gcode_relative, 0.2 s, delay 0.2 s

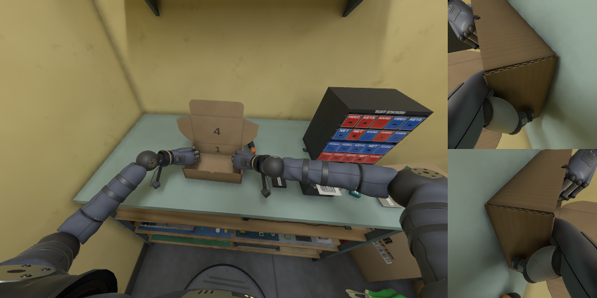R 582 -22 33, 76 -2 -65, -3 100 -7, 3, tips 19 38 123, 20 57 124, 3 56 124, -12 56 121, -28 55 110. L 583 218 36, 82 4 -58, -1 100 5, 5, tips 20 -37 124, 21 -57 125, 4 -57 125, -12 -57 120, -28 -56 110. Base. Head 7 46. Camera 127 5 572, 69 9 -72, 12 -99 0

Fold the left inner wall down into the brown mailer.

T1 G91 G1 X0.0 Y0.0 Z0.0 A0.0 B0.0 C0.0 S9.8
T1 M100 (thumb) 0.0 -3.0 0.3
T1 M100 (index) 0.3 3.3 0.1
T1 M100 (middle) -0.8 2.4 0.0
T1 M100 (ring) 0.0 3.1 0.1
T1 M100 (little) 0.0 3.2 0.0
T2 G91 G1 X-0.3 Y0.5 Z4.6 A1.9 B3.0 C0.3 S12.7
T2 M100 (thumb) -0.2 3.6 -0.7
T2 M100 (index) 0.0 -3.6 -0.2
T2 M100 (middle) -0.1 -3.7 -0.2
T2 M100 (ring) 0.0 -3.3 0.0
T2 M100 (little) 0.0 -3.0 0.0
M100 (base) -0.1 0.0 0.0
